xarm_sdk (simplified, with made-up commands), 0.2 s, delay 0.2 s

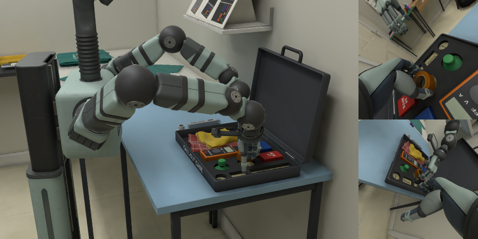R 488 -247 934, 0 1 -100, 26 97 1, 75, tips 13 -5 104, 17 83 105, 3 83 106, -11 84 102. L 528 -57 867, -5 -1 -100, -25 97 0, 49, tips 12 -5 105, 18 -65 105, 3 -68 106, -11 -63 102. Base. Camera 257 -1296 1484, 5 93 -37, 100 -6 -2
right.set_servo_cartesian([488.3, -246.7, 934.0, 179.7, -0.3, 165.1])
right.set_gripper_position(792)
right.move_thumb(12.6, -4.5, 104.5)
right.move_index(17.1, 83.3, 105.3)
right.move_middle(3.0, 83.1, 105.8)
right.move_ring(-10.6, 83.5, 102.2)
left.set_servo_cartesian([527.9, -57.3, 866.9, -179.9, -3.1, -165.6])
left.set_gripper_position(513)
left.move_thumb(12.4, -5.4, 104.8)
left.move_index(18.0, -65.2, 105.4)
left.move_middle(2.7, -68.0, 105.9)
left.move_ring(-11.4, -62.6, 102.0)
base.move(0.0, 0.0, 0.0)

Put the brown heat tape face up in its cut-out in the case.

right.set_servo_cartesian([488.4, -246.7, 934.0, 179.7, -0.4, 165.0])
right.move_thumb(12.4, -5.0, 104.3)
right.move_index(17.0, 83.2, 105.4)
right.move_middle(3.0, 83.3, 105.8)
right.move_ring(-10.5, 83.7, 102.2)
left.set_servo_cartesian([528.5, -56.7, 863.2, -179.9, -3.1, -165.6])
left.set_gripper_position(354)
left.move_thumb(12.0, -23.2, 103.6)
left.move_index(16.9, -56.0, 104.1)
left.move_middle(3.0, -62.1, 104.9)
left.move_ring(-10.8, -60.0, 101.7)
